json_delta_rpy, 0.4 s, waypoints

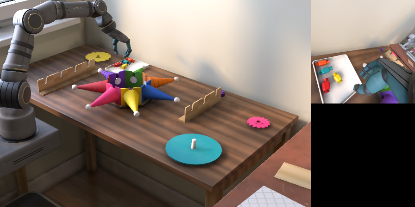R 578 -27 94, 8 15 -99, 42 -90 -11, 25, tips 12 20 105, 18 58 105, 3 59 105. Base. Camera -764 -1356 844, 68 57 -46, 65 -76 1

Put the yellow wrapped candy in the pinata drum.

{"arm": {"position": {"x": 22.3, "y": 31.2, "z": -25.0}, "rotation": {"roll": 1.9, "pitch": -1.9, "yaw": -6.1}, "grip": 0.33, "thumb": {"thumb_x": 0.2, "thumb_y": 0.6, "thumb_z": 0.0}, "index": {"index_x": 0.0, "index_y": 0.1, "index_z": 0.0}, "middle": {"middle_x": 0.0, "middle_y": 0.2, "middle_z": 0.0}}, "base": {"forward": 0.0, "left": 0.7, "turn_left": 0.0}}
